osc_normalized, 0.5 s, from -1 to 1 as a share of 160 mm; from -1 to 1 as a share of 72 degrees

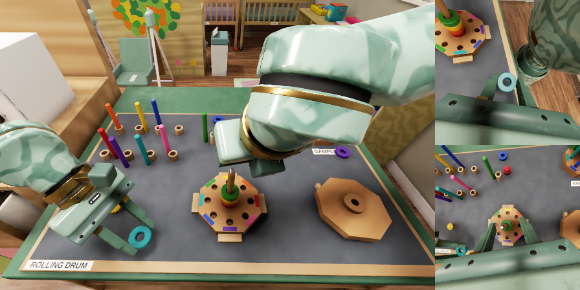R 410 -43 186, 46 10 -88, 20 -98 0, 51. L 314 144 79, -26 -55 -79, -91 41 1, 39. Base. Head 0 46. Camera 196 1 440, 69 0 -72, 0 -100 0

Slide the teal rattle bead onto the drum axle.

[0.142, -0.722, 0.080, -0.038, 0.169, -0.001, 0.07, 0.292, -0.531, 0.469, -0.001, -0.004, 0.212, 0.48, 0.000, 0.000, 0.000, 0.000, 0.000]
